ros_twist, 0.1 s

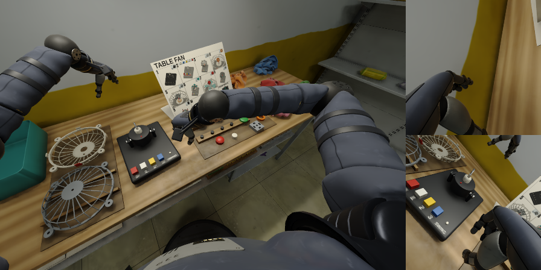R 439 -13 115, 0 1 -100, 78 62 1, 19, tips 14 23 124, 15 71 126, 7 43 72, -10 41 64, -21 39 59. L 752 288 175, 14 31 -94, -91 42 0, 96, tips 15 12 123, 21 -106 124, 4 -106 125, -13 -107 122, -28 -104 102. Camera 125 -16 508, 62 -13 -77, -21 -98 0

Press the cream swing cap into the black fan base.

right_twist: {linear: {x: 0.042, y: -0.262, z: 0.006}, angular: {x: -0.02, y: 0.04, z: 0.56}}
right_gripper: {position: 0.019}
right_thumb: {thumb_x: 0.000, thumb_y: 0.000, thumb_z: 0.000}
right_index: {index_x: 0.000, index_y: 0.000, index_z: 0.000}
right_middle: {middle_x: 0.000, middle_y: 0.000, middle_z: 0.000}
right_ring: {ring_x: 0.001, ring_y: -0.004, ring_z: 0.011}
right_little: {little_x: 0.000, little_y: 0.000, little_z: 0.000}
left_twist: {linear: {x: 0.000, y: 0.000, z: 0.000}, angular: {x: 0.00, y: 0.00, z: 0.00}}
left_gripper: {position: 0.096}
left_thumb: {thumb_x: 0.000, thumb_y: 0.000, thumb_z: 0.000}
left_index: {index_x: 0.000, index_y: 0.000, index_z: 0.000}
left_middle: {middle_x: 0.000, middle_y: 0.000, middle_z: 0.000}
left_ring: {ring_x: 0.000, ring_y: 0.000, ring_z: 0.000}
left_little: {little_x: 0.000, little_y: 0.000, little_z: 0.000}
